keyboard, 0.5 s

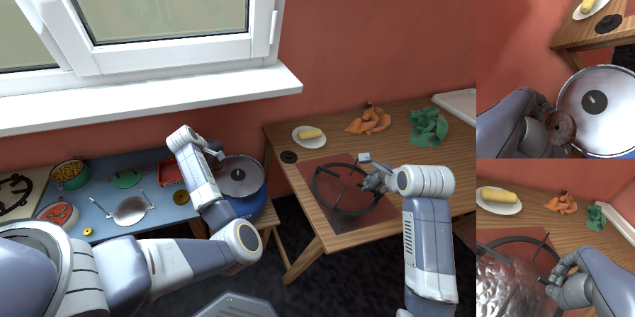R 401 524 339, -8 99 8, 59 -2 81, 0, tips 18 40 124, 21 54 122, 8 55 119, -12 60 122, -23 45 102. L -87 582 488, -1 100 0, -46 0 -89, 33, tips 15 -14 124, 14 -78 125, 6 -44 65, -9 -40 58, -21 -40 53. Base. Head 13 49. Camera 637, 0 75 66, 100 0 0

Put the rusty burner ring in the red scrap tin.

L> a109 r7 s11 i2 e2 x15 middle 0 -1 -2 ring -1 -1 -1 little 0 -1 -1
